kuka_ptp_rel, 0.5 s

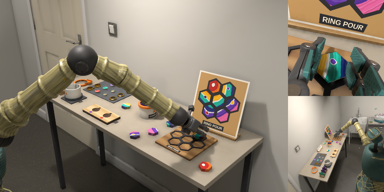R joints 153 41 -37 86 70 -22 76, 716 -882 56, 74 -16 -65, -22 -98 -1, 49. Torso joints 473. Base. Camera -589 -1414 910, 75 49 -43, 54 -84 -2

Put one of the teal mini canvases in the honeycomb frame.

PTP_REL {A1 -0.17, A2 0.74, A3 0.46, A4 -0.09, A5 0.15, A6 0.42, A7 -0.72}
GRIP(41.2)
